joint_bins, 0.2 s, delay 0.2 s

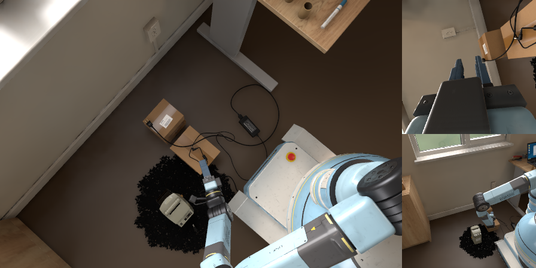R joints -77 107 -16 94 -78 53 -73, 552 200 344, 82 -50 -27, -24 12 -96, 27. Camera 537 281 1764, 7 -12 -99, -76 -65 2

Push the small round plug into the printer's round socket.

156 124 130 122 117 96 101 56
